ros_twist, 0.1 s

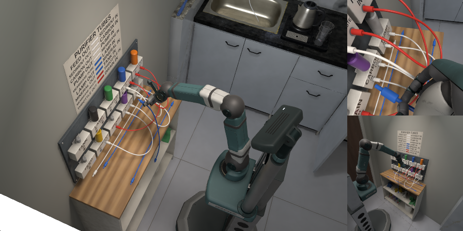R 605 -110 1097, 60 45 -66, -8 -79 -61, 0, tips 18 38 106, 19 52 108, 7 45 63. Base. Camera 115 889 2517, 18 -57 -80, -92 -38 6

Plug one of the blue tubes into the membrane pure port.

twist: {linear: {x: 0.167, y: -0.025, z: -0.039}, angular: {x: 0.00, y: 0.00, z: 0.00}}
gripper: {position: 0.000}
thumb: {thumb_x: 0.000, thumb_y: 0.000, thumb_z: 0.000}
index: {index_x: 0.000, index_y: 0.000, index_z: 0.000}
middle: {middle_x: 0.000, middle_y: 0.000, middle_z: 0.000}
cmd_vel: {linear: {x: 0.000, y: 0.000}, angular: {z: 0.00}}
